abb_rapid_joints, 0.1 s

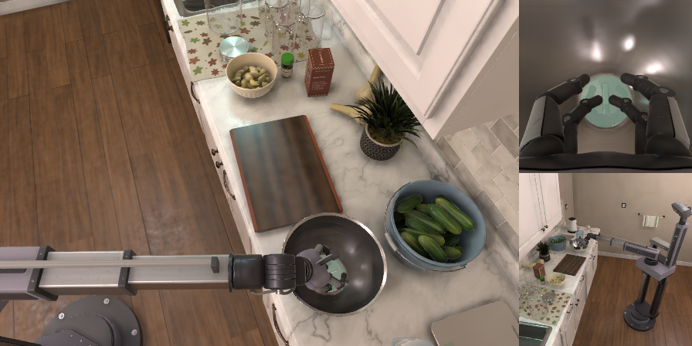R joints 64 154 188 17 -53 63, 521 -852 964, 47 -45 -76, -68 -73 0, 43, tips 18 -30 147, 18 30 146, -18 12 144, -18 -12 144. Torso joints 821. Camera 192 -800 1939, 45 22 -86, 42 -91 -1
MoveAbsJ [64.5,153.8,187.8,17.2,-52.5,62.8], vmax, fine, tool0;
g_MoveTo 43.2;
Set_thumb [18.4,-29.6,146.8];
Set_index [18.4,29.6,146.4];
Set_middle [-18.4,11.9,144.1];
Set_ring [-18.4,-12.2,144.4];
Set_torso [820.8];

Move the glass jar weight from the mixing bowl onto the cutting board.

MoveAbsJ [64.5,153.6,187.6,17.4,-52.3,62.7], vmax, fine, tool0;
Set_thumb [18.4,-29.7,146.8];
Set_index [18.4,29.7,145.7];
Set_middle [-18.4,-0.8,138.6];
Set_ring [-18.4,1.2,138.8];
Set_torso [843.0];
